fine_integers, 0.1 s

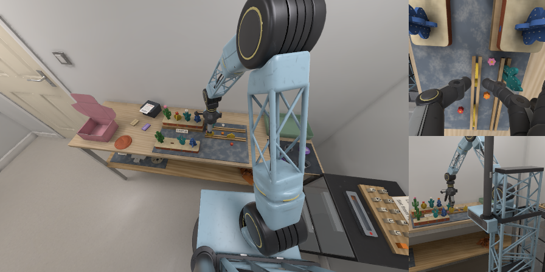R 610 208 924, 0 0 -100, 100 -6 0, 20, tips 0 -23 175, 30 125 157, 0 20 178, -30 118 162. Camera 13 209 1650, 59 4 -81, 7 -100 0
60961,20764,92358,22854,21487,-7,1990,0,-2275,17546,3034,12521,15655,0,2045,17799,-3034,11839,16247

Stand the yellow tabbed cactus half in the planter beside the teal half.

60971,20784,90841,22849,21485,17,1620,0,-1975,17545,3034,12510,15681,0,1645,17799,-3034,12483,15634
